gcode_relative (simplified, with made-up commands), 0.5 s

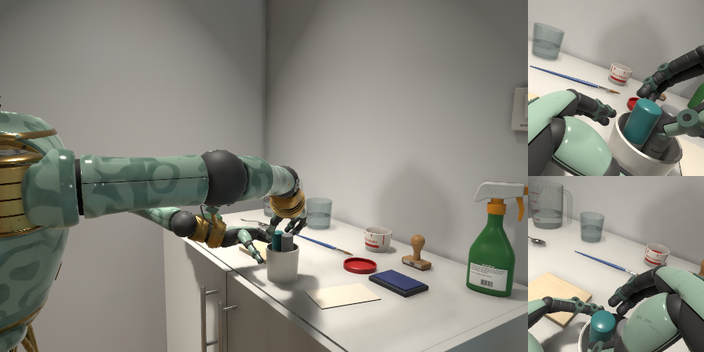R 561 40 101, -8 57 -82, 99 15 0, 42, tips 13 12 104, 18 67 105, 3 66 105. L 552 56 52, 39 -83 -41, -91 -42 0, 81, tips 13 10 103, 18 -89 104, 3 -89 105. Camera 83 -670 367, 52 84 -17, 85 -52 1

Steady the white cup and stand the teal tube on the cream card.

T1 G91 G1 X0.0 Y2.7 Z-12.5 A0.0 B0.0 C0.0 S14.3
T1 M100 (thumb) 0.7 15.4 0.0
T1 M100 (index) 0.0 -14.5 0.1
T1 M100 (middle) 0.0 -14.3 0.1
T2 G91 G1 X8.9 Y-17.9 Z-9.6 A0.0 B0.0 C0.0 S66.1
T2 M100 (thumb) 0.2 -9.6 1.1
T2 M100 (index) -0.1 11.5 1.3
T2 M100 (middle) 0.0 6.6 0.0
